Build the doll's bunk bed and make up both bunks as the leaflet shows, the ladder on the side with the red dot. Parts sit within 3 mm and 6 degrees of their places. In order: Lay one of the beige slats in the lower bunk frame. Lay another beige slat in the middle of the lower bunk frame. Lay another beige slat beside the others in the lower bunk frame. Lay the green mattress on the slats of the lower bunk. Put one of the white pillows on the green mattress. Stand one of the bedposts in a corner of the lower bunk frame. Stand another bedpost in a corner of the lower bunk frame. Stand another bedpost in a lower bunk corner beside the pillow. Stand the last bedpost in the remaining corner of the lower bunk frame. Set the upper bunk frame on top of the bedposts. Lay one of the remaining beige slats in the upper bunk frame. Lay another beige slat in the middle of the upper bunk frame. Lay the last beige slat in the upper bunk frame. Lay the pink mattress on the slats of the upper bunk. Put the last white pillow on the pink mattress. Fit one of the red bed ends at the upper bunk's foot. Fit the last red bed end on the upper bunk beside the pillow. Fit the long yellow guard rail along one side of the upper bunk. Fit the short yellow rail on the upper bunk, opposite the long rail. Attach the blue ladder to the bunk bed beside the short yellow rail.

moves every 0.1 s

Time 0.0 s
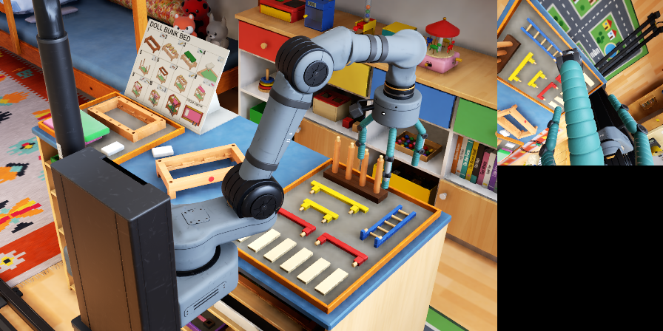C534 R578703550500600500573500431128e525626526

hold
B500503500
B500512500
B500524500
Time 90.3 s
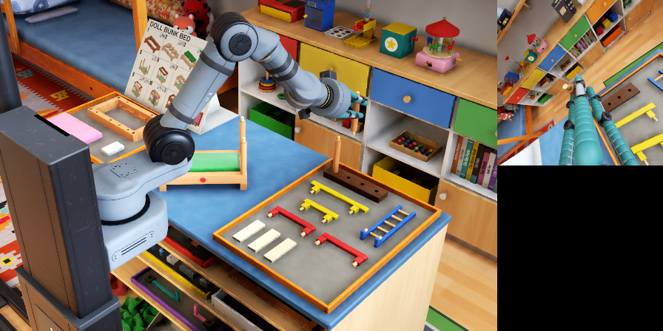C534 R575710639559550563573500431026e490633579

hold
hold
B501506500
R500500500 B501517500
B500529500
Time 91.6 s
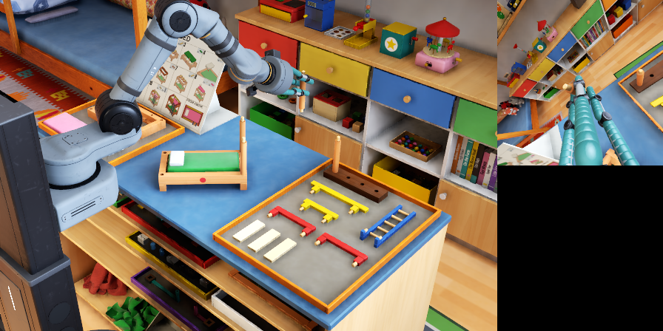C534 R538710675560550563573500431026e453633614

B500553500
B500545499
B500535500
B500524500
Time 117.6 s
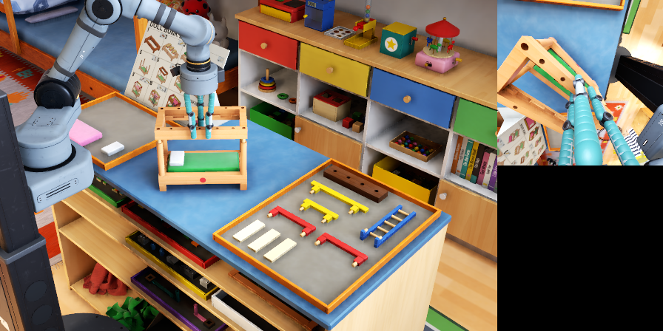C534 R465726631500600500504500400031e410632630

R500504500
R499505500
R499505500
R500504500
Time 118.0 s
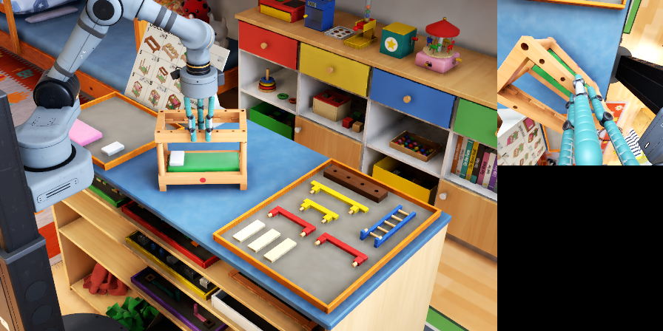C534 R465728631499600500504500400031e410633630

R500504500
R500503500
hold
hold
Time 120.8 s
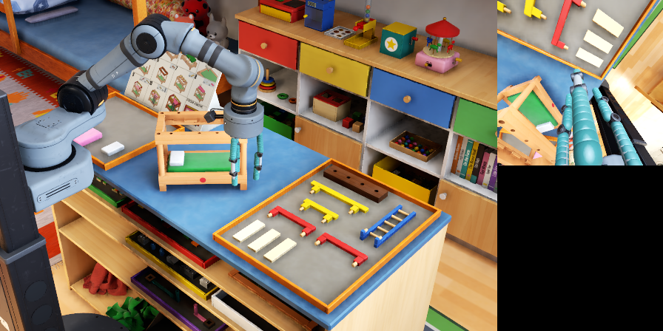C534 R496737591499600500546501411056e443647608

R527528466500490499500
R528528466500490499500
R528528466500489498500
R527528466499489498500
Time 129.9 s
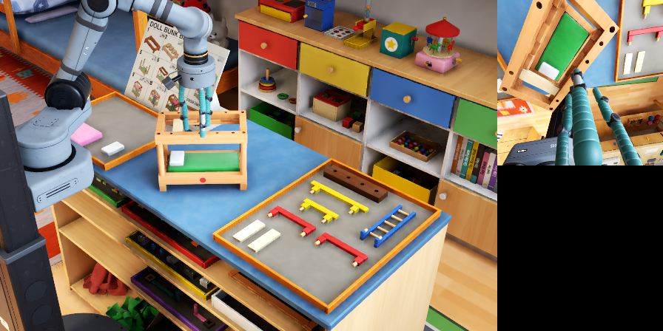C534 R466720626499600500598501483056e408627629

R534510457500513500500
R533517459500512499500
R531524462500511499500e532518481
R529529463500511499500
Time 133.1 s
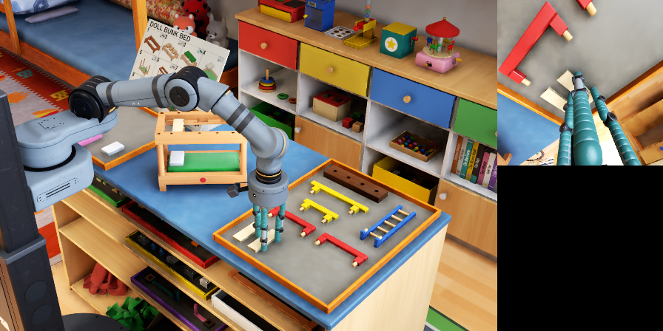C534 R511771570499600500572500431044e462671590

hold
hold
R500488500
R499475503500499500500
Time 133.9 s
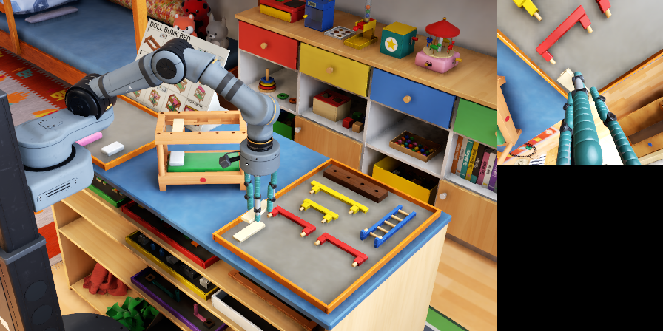C534 R505752580501600499580499439043e454657598

R481463532500490501500
R481463533500491501500
R481463534500491502500
R481462534500490502500
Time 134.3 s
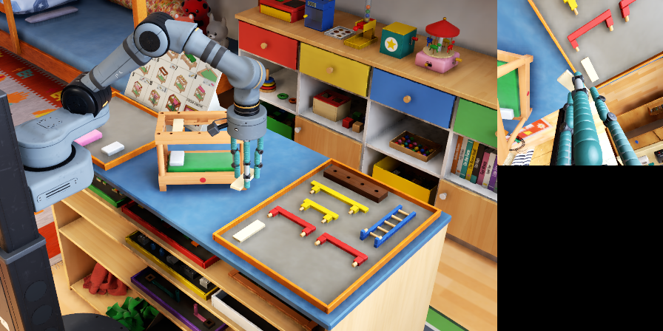C534 R497735595500600499587499451043e443644608

R481463533501490501500
R480465534501490501500
R479470538500489501500
R477478542500488501500e475490524
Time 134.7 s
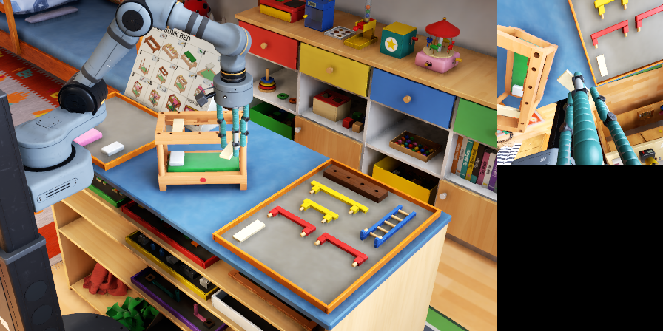C534 R488721610501600499594499466043e432635617

R475487545500487501500
R474494546500487501500
R474499546500487501500
R475501546500486501500
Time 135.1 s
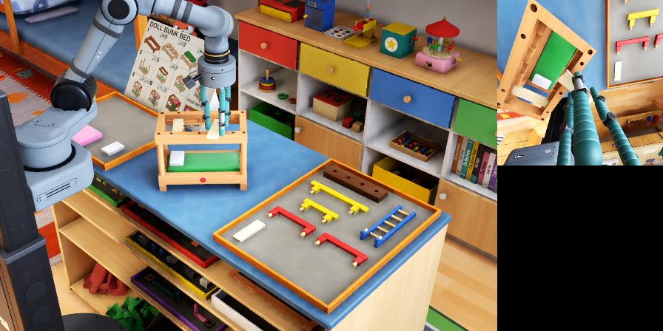C534 R477719630500600499599500485043e420631628

R475500547501486500500
R475501544501487500500
R482504531500491500500
R490509518500495501500
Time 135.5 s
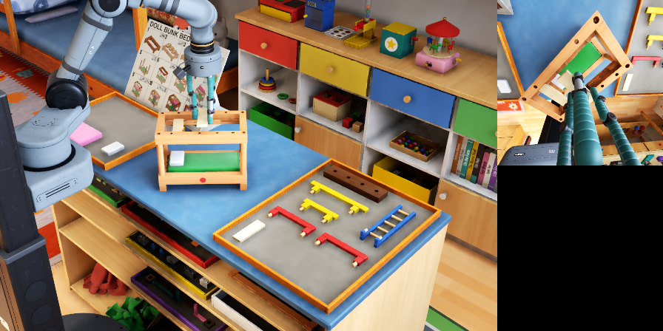C534 R468720646501600499600499502043e412630635

R496508509
R498504504501499500500
R498501502
hold
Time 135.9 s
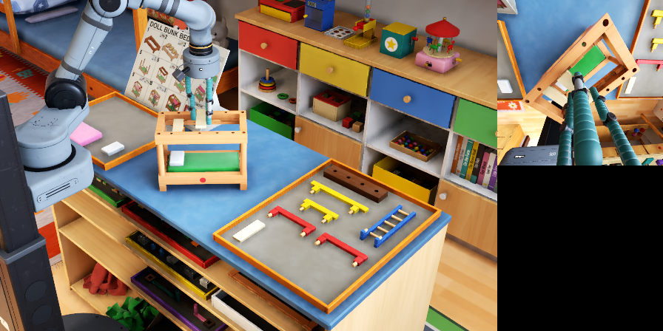C534 R466722648500600500600500504043e411630636

hold
hold
hold
R500500500
R501501500
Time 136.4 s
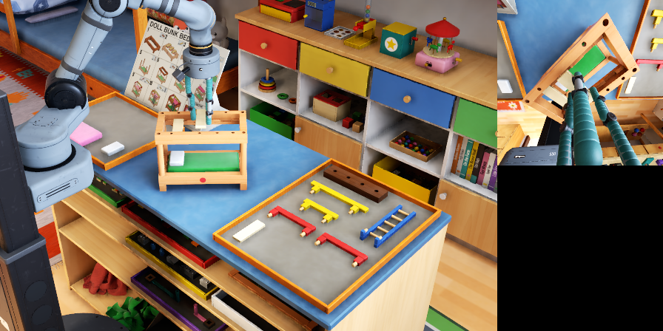C534 R466722648500600500600500503043e411630636

R501503499499499500500
R501504499
R500504500
R500505500
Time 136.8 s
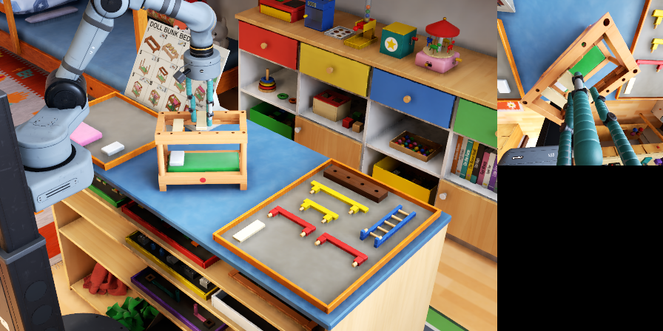C534 R467724648500600499600500504043e412630637

R500505500
R500505500
R500505500
R500506500
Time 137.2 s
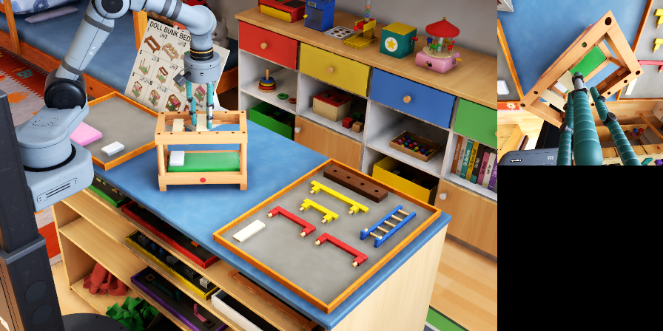C534 R467726648500600499600500504043e412631637

R500506500
R500505500
R500505500
R500505500
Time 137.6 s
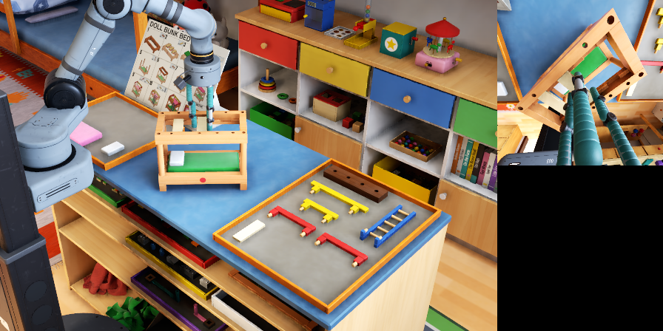C534 R467728648500600499600500504043e413632637

R500505500
hold
hold
R500500500
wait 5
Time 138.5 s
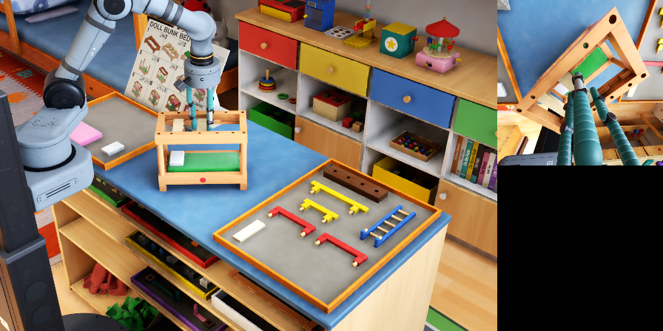C534 R467730648500600499600500504043e413632637

R500500500500500500510
R500500500500500500509
hold
hold
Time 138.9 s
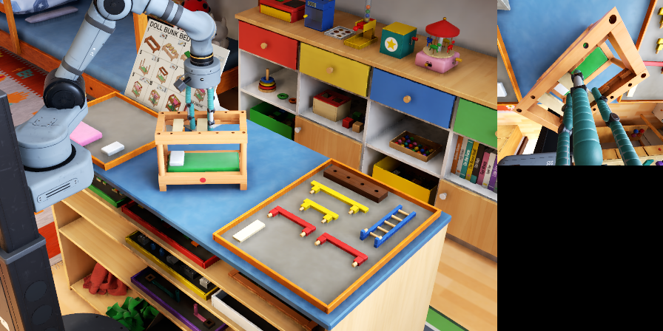C534 R467730648500600499600500504052e413632637

hold
hold
R500489500
R501478498500501500504
R506476488500504500500
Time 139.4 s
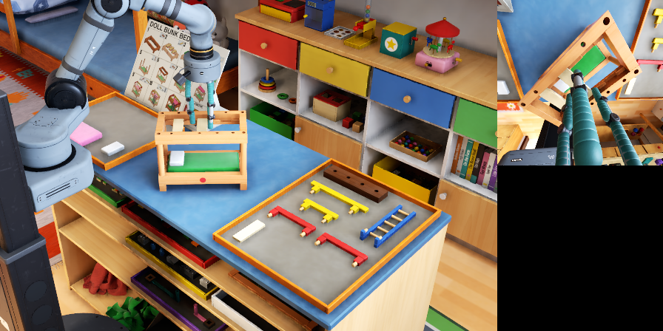C534 R467723647501600499600500503056e412631637

R511481477500508501500
R518490464500512501500
R522497456500515500500
R523502453500516500500
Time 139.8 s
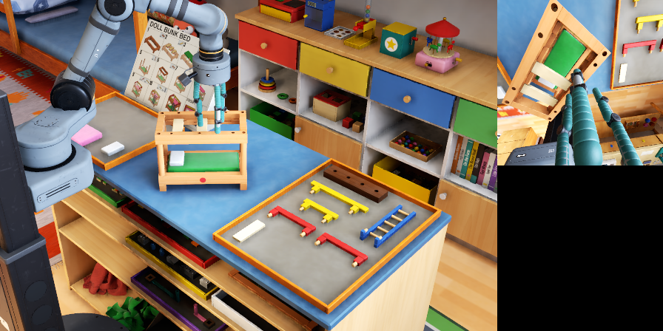C534 R475720631500600499599500484056e417630630

R523505453500515500500
R522514455500514500500
R521523458500514500500
R519530462500513499500
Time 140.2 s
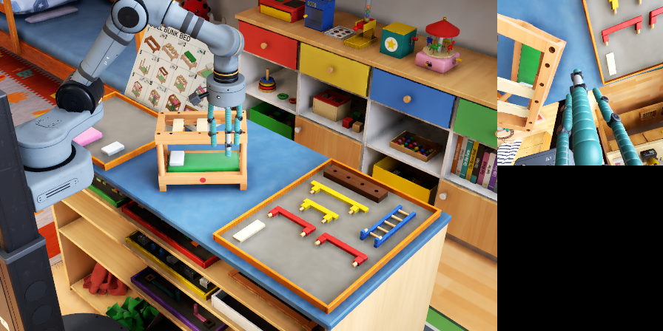C534 R485727612499600500593501463056e428634620

R517534466500512499500
R516537467500511499500
R517538467500511499500e524524480
R517537467500511499500e522527480
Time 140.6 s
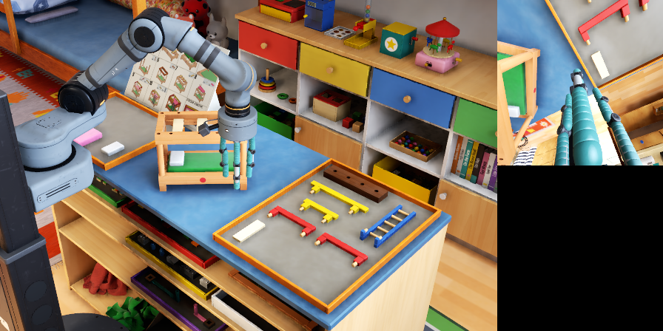C534 R492743597499600501585501447056e440643611

R516537467499511499500e523526479
R516537467499511499500e522525478
R516536469500510499500e520527478
R514529475500508498500e515522482
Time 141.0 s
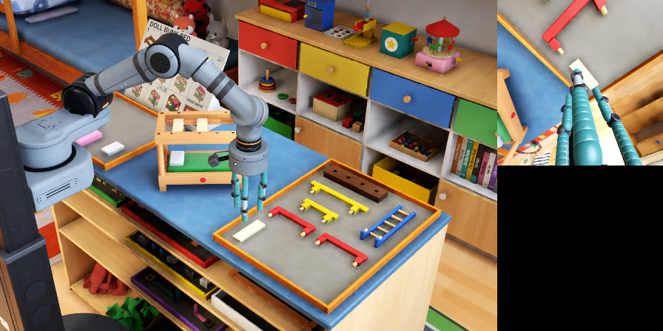C534 R498759583498600501576502435056e450655601

R510521482499506498500
R506511491499503499500
R502504497500501499500
hold
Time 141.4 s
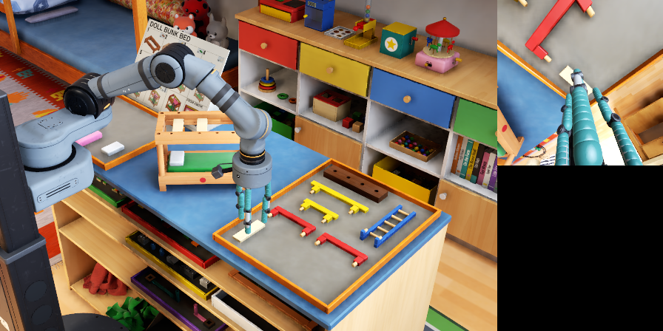C534 R500763579500600500573501431056e453659597

R500500500
hold
hold
R500511500
R500520500499500501500
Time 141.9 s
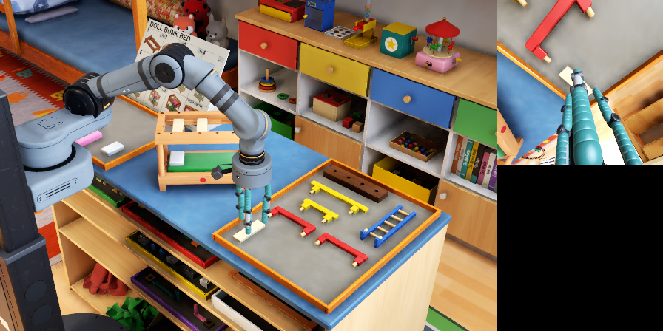C534 R500765579500600500573500431056e454660597

R501520500
R501513500
R500506501
hold
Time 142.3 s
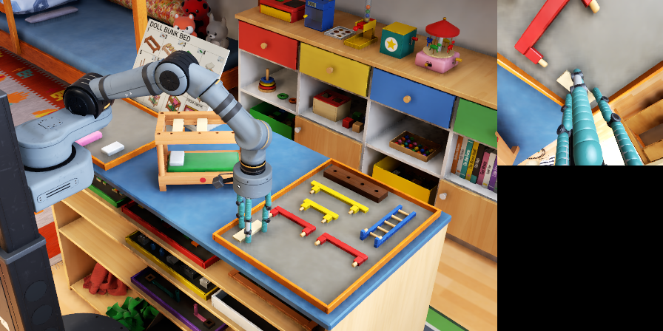C534 R501771579499600500573500431056e456664597

R500500500
R500500500500500499477
hold
R499500500
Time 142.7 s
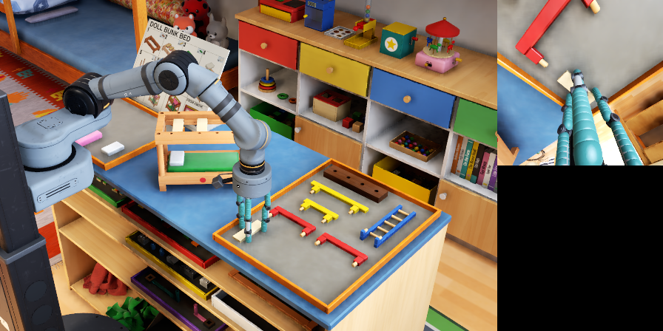C534 R501771579500600500573500431051e455664597

hold
hold
hold
hold
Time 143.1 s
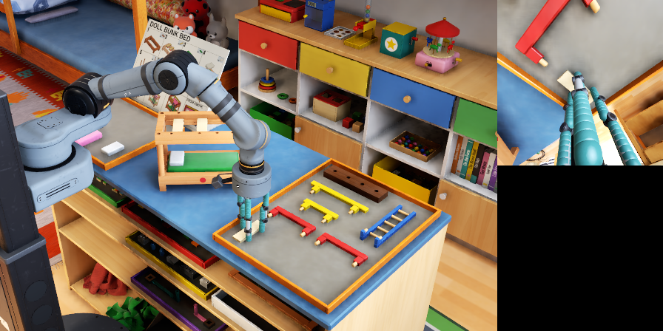C534 R500771579500600500573500431043e455664597

hold
R500489501
R500476503500499500500
R497466513500496501500
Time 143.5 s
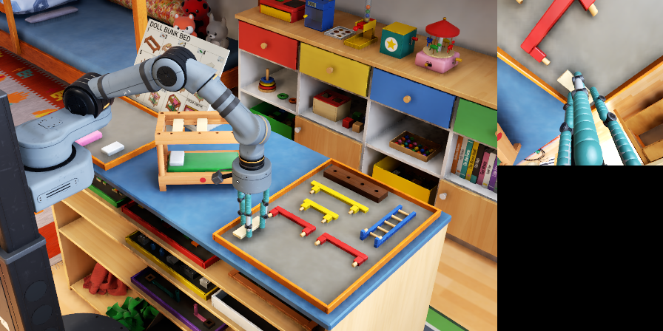C534 R501766580500600500573499432043e454660598

R494461522500493501500
R493458528500491501500
R493457529500490501500
R493457529500491501500
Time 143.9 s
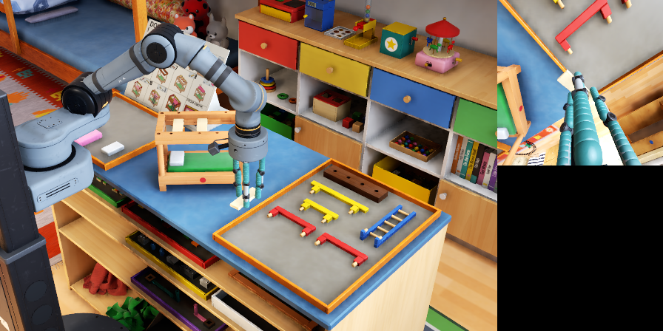C534 R498748590500600499581499441043e447648606

R493457529501491501500
R493458529501491501500
R493458529500490501500
R493462532500489501500
